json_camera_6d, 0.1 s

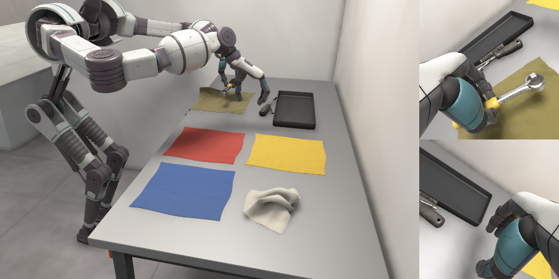R 161 -164 1363, -1 90 44, 97 12 -22, 59, tips 21 18 153, 29 98 155, 6 98 154. L 98 -269 1650, 0 90 44, -94 -14 30, 17, tips 23 -42 151, 30 -78 154, 6 -80 154. Base. Camera 1435, 0 -90 -44
{"right": {"position": [0.161, -0.164, 1.363], "rotation": [0.251, -0.428, 0.868, 0.968, 0.121, -0.220], "gripper": 0.059, "thumb": [0.021, 0.018, 0.153], "index": [0.029, 0.098, 0.155], "middle": [0.006, 0.098, 0.154]}, "left": {"position": [0.098, -0.269, 1.650], "rotation": [-0.328, 0.412, -0.850, -0.945, -0.140, 0.297], "gripper": 0.017, "thumb": [0.023, -0.042, 0.151], "index": [0.030, -0.078, 0.154], "middle": [0.006, -0.080, 0.154]}, "base": [0.000, 0.000, 0.000]}

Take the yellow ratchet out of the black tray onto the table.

{"right": {"position": [0.168, -0.165, 1.364], "rotation": [0.262, -0.428, 0.865, 0.965, 0.121, -0.232], "gripper": 0.060, "thumb": [0.021, 0.018, 0.153], "index": [0.029, 0.098, 0.155], "middle": [0.006, 0.099, 0.154]}, "left": {"position": [0.086, -0.270, 1.654], "rotation": [-0.322, 0.406, -0.855, -0.947, -0.136, 0.292], "gripper": 0.002, "thumb": [0.025, -0.068, 0.141], "index": [0.029, -0.059, 0.146], "middle": [0.006, -0.072, 0.152]}, "base": [0.000, 0.000, 0.000]}
